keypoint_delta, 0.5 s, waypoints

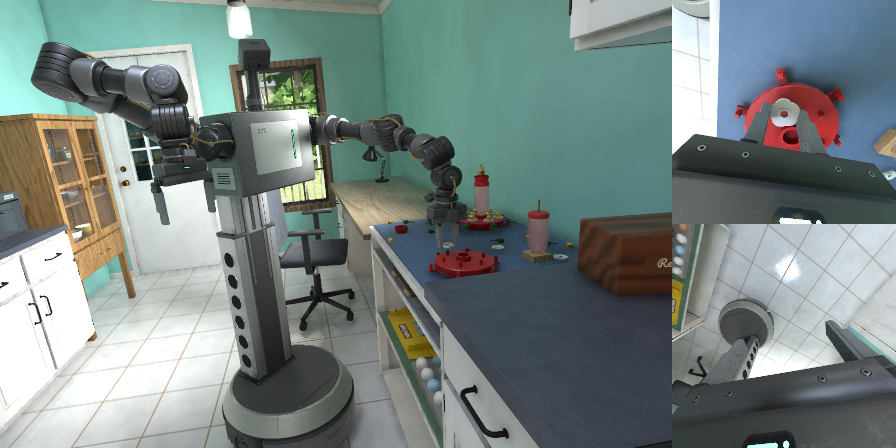R -361 172 882, 0 100 0, -63 0 -78, 110. L 310 394 1149, 0 100 0, 98 0 18, 37. Base. Camera 481, -2 25 97, 100 10 0

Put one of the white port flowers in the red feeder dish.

R500500500 L501503500495500499504500501 B500500500
